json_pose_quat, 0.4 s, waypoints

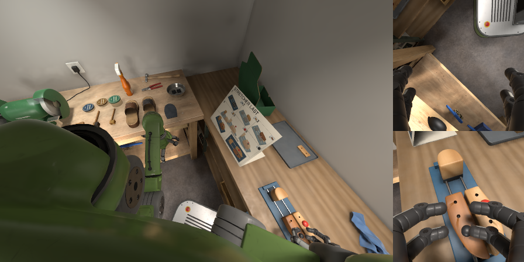R 224 -394 899, 67 26 -70, 36 -93 0, 27, tips 18 -21 130, 18 21 131, -18 22 131, -18 -22 131. L 350 299 920, 5 -6 -100, -99 9 -5, 126, tips 18 74 147, 18 -74 147, -18 -74 147, -18 74 147. Base. Camera 97 26 1591, 52 21 -83, 37 -93 0
{"right": {"position": [0.224, -0.394, 0.899], "rotation": [0.070, -0.906, -0.169, -0.383], "gripper": 0.027, "thumb": [0.018, -0.021, 0.130], "index": [0.018, 0.021, 0.131], "middle": [-0.018, 0.022, 0.131], "ring": [-0.018, -0.022, 0.131]}, "left": {"position": [0.350, 0.299, 0.920], "rotation": [0.003, 0.675, -0.737, 0.038], "gripper": 0.126, "thumb": [0.018, 0.074, 0.147], "index": [0.018, -0.074, 0.147], "middle": [-0.018, -0.074, 0.147], "ring": [-0.018, 0.074, 0.147]}, "base": [0.000, 0.000, 0.000]}

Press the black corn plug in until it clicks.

{"right": {"position": [0.222, -0.388, 0.890], "rotation": [0.071, -0.905, -0.169, -0.383], "thumb": [0.018, -0.021, 0.131]}, "left": {"rotation": [0.003, 0.675, -0.737, 0.039]}}
